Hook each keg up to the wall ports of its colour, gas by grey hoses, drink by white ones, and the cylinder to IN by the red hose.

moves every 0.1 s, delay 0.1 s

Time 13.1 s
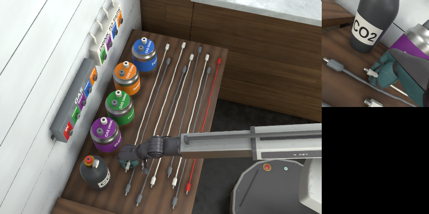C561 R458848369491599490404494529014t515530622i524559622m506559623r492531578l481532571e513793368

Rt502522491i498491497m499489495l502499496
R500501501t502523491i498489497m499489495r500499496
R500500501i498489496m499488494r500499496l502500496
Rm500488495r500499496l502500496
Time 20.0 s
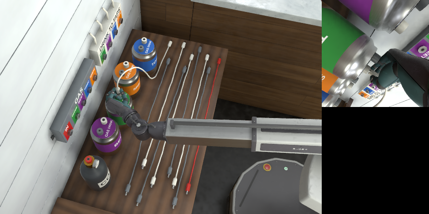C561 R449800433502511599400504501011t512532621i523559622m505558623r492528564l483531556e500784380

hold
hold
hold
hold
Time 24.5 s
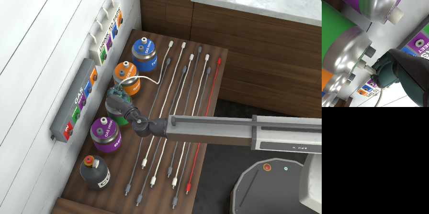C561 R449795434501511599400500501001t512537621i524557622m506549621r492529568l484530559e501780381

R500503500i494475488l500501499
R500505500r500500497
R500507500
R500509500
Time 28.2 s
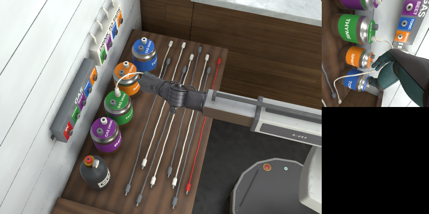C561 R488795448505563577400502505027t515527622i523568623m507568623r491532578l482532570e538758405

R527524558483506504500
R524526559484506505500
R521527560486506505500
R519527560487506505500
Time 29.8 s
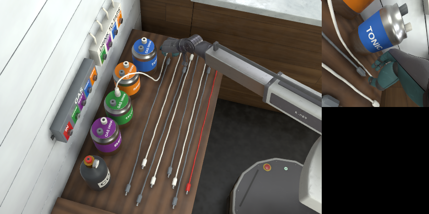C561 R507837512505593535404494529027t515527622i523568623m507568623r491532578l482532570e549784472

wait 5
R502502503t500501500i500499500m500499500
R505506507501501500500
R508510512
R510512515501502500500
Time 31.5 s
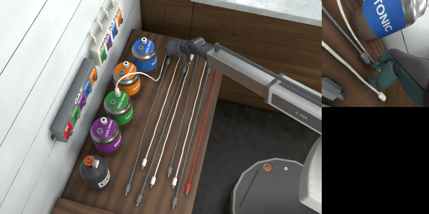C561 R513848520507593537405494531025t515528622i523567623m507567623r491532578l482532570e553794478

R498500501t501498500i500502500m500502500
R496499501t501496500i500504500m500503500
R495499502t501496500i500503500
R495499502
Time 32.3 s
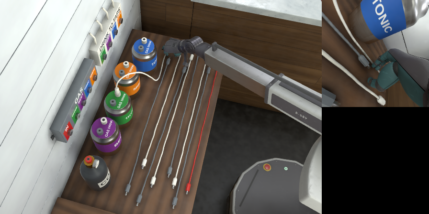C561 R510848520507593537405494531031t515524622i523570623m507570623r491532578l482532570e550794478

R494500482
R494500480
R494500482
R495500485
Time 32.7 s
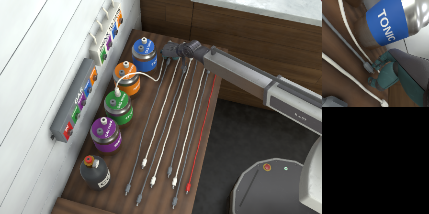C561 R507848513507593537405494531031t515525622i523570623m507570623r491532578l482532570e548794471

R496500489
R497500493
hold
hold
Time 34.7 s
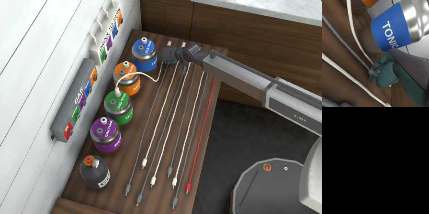C561 R506848509505593536405494530011t514533622i524558622m506559622r491530574l483531564e547794469

R500495501r500499496l501499496
R500487500501500502500t503519492i498491497m500492496r500499496l500499496
R502475500500504505500t502516494i499493498m500495498r500499496
R503467500498510507500r500499496l500500498
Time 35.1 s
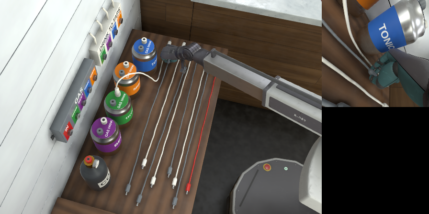C561 R506842509503593536406491532011t514533622i523558622m506558622r492529569l484530559e549790468

R505469499495516510500r500499496l500501498
R506474499493519513500r500500496
R509476499493521515500
R510475498493521515500t503517494i498492498m500493497r500500497
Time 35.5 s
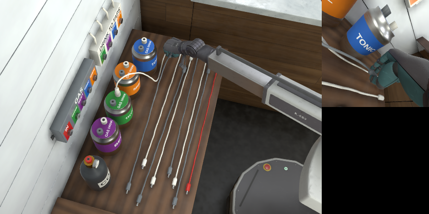C561 R508830508495596528420479557011t513533622i524558622m506558622r492528566l483531557e552782464

R506475496493520516500t503519493i498491498m500492497r500500497
R500475496493519517500t503517494i498492498m500493497
R496476495493518518500t503516494m499494497
R494475494493517518500t503517494m499493497
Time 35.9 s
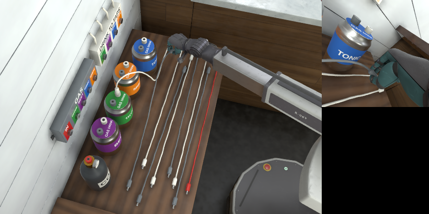C561 R509820506478595522446470579011t513533622i524558622m507558622r492528565l483531557e555776458

R492475493493516519500t503516494m499494497
R492476493493515520500
R492477493493514520500
R492477493492514520500
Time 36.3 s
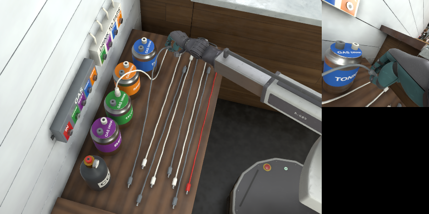C561 R505810503460589520471467590011t513533622i523558622m506558622r492528565l483531557e555772454

R491477493492513521500
R491478492492512522500
R490479491492512522500
R490480491492511522500
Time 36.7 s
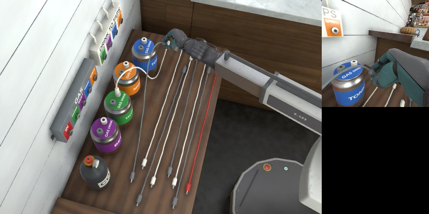C561 R500799499435573521502474596011t513533622i523558622m506559622r492528565l483531557e553768447

R489480491492510522500
R488480490492509523500
R487481490491508523500
R487483490491506522500
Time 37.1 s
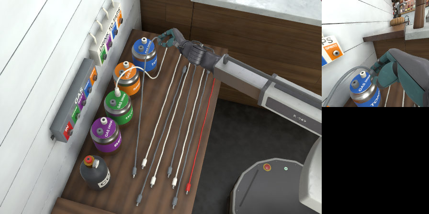C561 R494790495418552524521489597011t513533622i523558622m506559622r492528565l483531557e551766441

R489487491492505518500
R492491494494503513500
R495495497497502507500t505516495
hold
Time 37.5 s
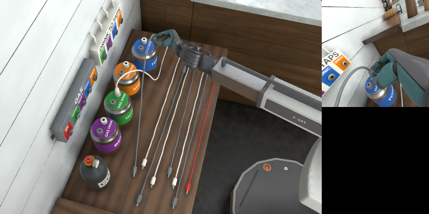C561 R490785492410537525527502596011t512533622i523558622m506559622r492528565l483531557e549766438

hold
hold
hold
hold
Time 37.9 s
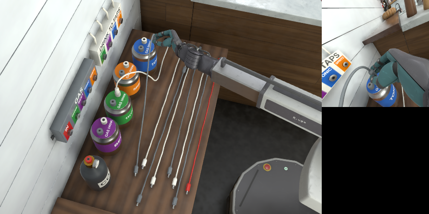C561 R490785492410536525528502596011t513533622i523558622m506559622r492528565l483531557e548766438

hold
hold
hold
hold
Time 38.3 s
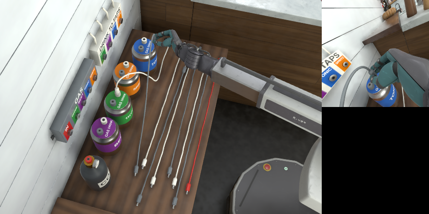C561 R490785492410536525528502596011t513533622i523558622m506559622r492528565l483531557e548766438

hold
R492503503497500499500
R483506506494500498500
R473509508491500496500
R468512509489500496500
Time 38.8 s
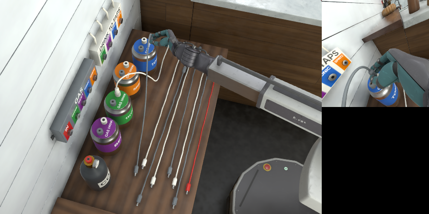C561 R485787494411540523528507596011t513533622i523558622m506559622r492528565l483531557e545765440

R472514508491500497500t506518493i498491497m500493497
R481515506495500498500t506521492i498490497m500492497
R491513503t506518493i498490497m500493497
R497509501t505516494i499491497m500494498
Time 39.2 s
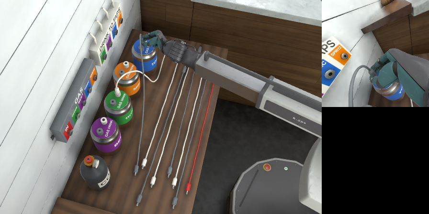C561 R475794496413545519528516595011t514533622i523558622m506559622r492528565l483531557e532766446

hold
hold
R500500501
hold
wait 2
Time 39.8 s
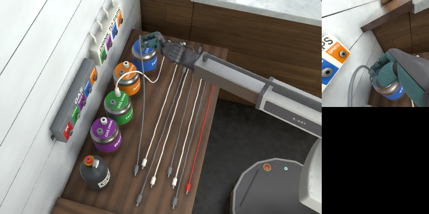C561 R475795496413545519528516595011t514533622i524558622m507559623r492528565l483531557e532767446

R500501500503500499500
R500502499506500498500
R499504499
R499505500
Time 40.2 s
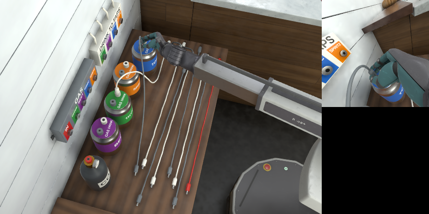C561 R475796496414546521528510595011t514533622i524558622m507559623r492528565l483531557e532769444

R500505501
R500505501
hold
Rt504519493i497489497m499493497
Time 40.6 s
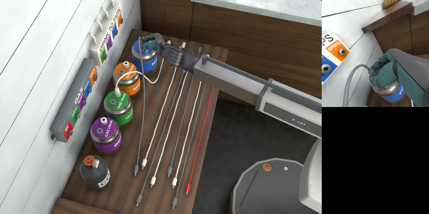C561 R475797496414546521528510595011t515533622i524558622m507558622r492528565l483531557e532771445

Rt504521491i497488496m499492496
Rt504522491
hold
R500504500
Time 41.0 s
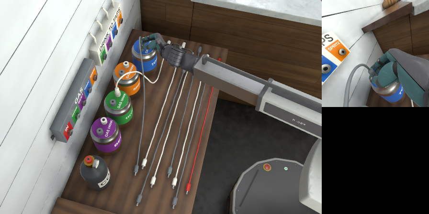C561 R475797496414546521528510595010t515533622i524559622m506558622r492528565l483531557e532771445

R500505500
R499505501
R498505501
Rt501521491i497486495
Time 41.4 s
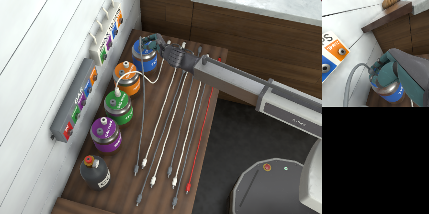C561 R475797496413545521528510595010t516534622i524559622m506557622r492528565l483531557e532771445

hold
hold
hold
R498501501
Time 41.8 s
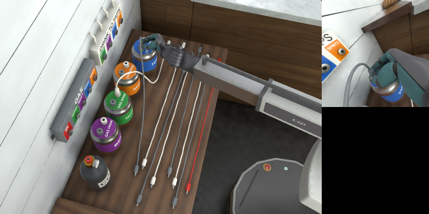C561 R475797496413545521528510595010t516534622i523559622m506557622r492528565l483531557e532771444

R499497501
R499495501
R499494501501500500500t500517493i499488496m500495498
R499497501508500502500t500514495i499490497m500497499
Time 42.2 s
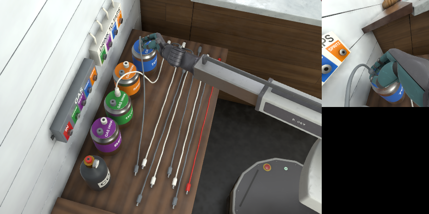C561 R475796496414546521528509595010t514534622i523559622m506558622r492528565l483531557e532770444

R500500500513500504500m500496499
R500501499510499503500t503515495m499494498
Rt504517494i498490497m499492497
Rt505515494i498491497m499493497
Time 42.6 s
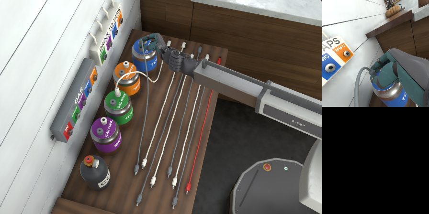C561 R474795496412540526528498596010t512533622i523558622m506559623r492528565l483531557e533775442

Rt505514495
hold
Rm500494498
hold
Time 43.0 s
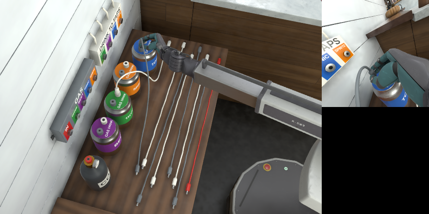C561 R475795496412540526528498596010t513533622i523558622m506559622r492528565l483531557e533775442

hold
hold
hold
hold
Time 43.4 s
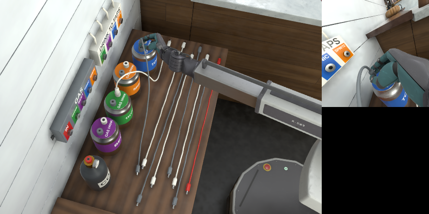C561 R475795496412540526528498596010t513533622i523558622m506559623r492528565l483531557e533775442

hold
hold
hold
hold
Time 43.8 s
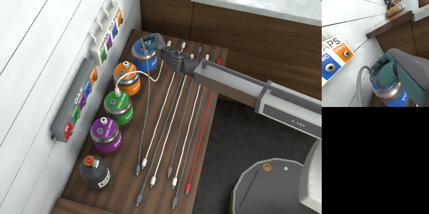C561 R475795496412540526528498596010t513533622i523558622m506559623r492528565l483531557e533775442

R500500501497500499500
R500499501494500497500
R500498501491501495500
R500498501490500494500
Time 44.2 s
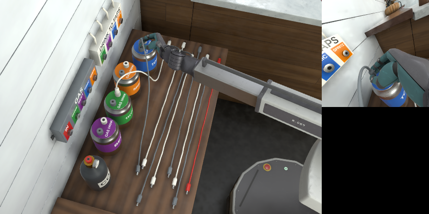C561 R475795496413543524528502596010t513533622i523558622m506559623r492528565l483531557e532773443

R500498501490500495500t504516494m500494497
R500499501492500496500t504515495
hold
hold
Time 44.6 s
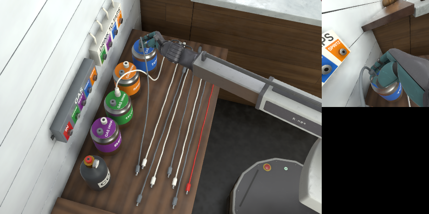C561 R474795496416552518529513595010t513533622i523558622m507558622r492528565l483531557e530765446

hold
hold
hold
hold
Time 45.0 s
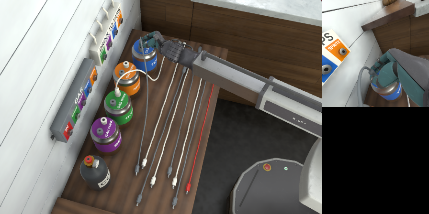C561 R475795496416552518529513595010t513533622i523558622m507558622r492528565l483531557e530765446

R501501500503500502500
R501502500505500504500
R500503500506500505500
R500502500506500505500i499492498
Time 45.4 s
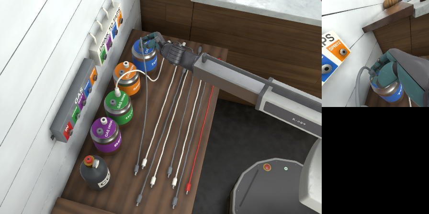C561 R475796496414547521528508596010t513533622i523558622m507558622r492528565l483531557e532769444

R500502500504500503500
Rt504515495
hold
hold
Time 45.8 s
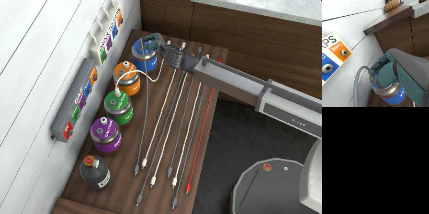C561 R475796496413544523528505596010t514533622i523558622m507558622r492528565l483531557e532772444

hold
hold
hold
hold
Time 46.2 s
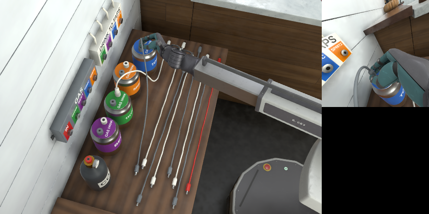C561 R475796496413544523528505596010t514533622i523558622m507558622r492528565l483531557e532772444

R500503501502500502500
R500506501504500505500
R500508501t503516494i499491497
R499509501t503519493i498490497m499494498
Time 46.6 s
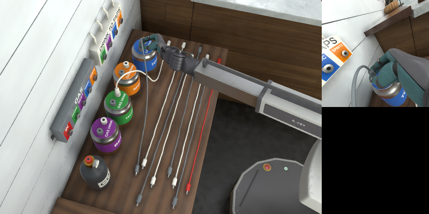C561 R475797496411539524528503596010t516533622i524558622m507558622r492528565l483531557e533775443

R499509501500500500500t501521491i498488496m499493497
R498509502i497487496
Rt498521492
Rt498520492
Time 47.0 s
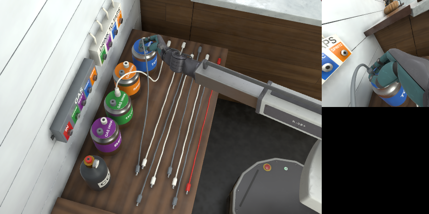C561 R475799496411539524528503596005t513536621i524558622m506554620r492528565l483531557e533777443

R499502501t504518493i497486495m499494497
Rt506515494i499492497m499494498
Rr500501498
Rt502493503i502504501m501505503r499503513l499501514
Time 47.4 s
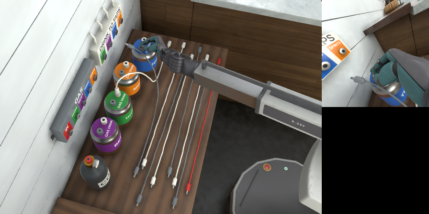C561 R475799496411539524528503596000t514545619i523551620m505552620r492528564l483531557e533777443

Rt501496504i501501501m501502503
Rt501498503m501500502
Rt501502502m500497501r500501503
Rt501505498i499498499m500497499
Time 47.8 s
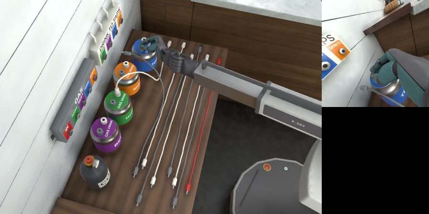C561 R475799496411539524528503596000t515541622i524552620m506553623r491531578l482532570e533777443

Rt502514494i498494498m500493497r500499496l501500498
Rt503521489i497490496m499489494l502499496
Rt502513495i498494498m499494497r500499496
Rt501502499i500498499m500499499r500499496l502500496
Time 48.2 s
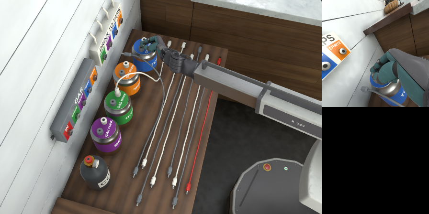C561 R475799496411539524528503596000t515545621i523551620m505551622r491531575l483531566e533777443

Rm501500500r500499496l501500496
Rt500502499i500499500r500499496
Rt500503499m500499500r500499496
Rr500500497
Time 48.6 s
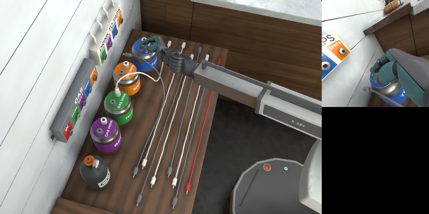C561 R475799496411539524528503596000t515543621i524551620m507552623r492529571l483531562e533777443

Rl500500501
hold
Rr500500499
Rt501504499
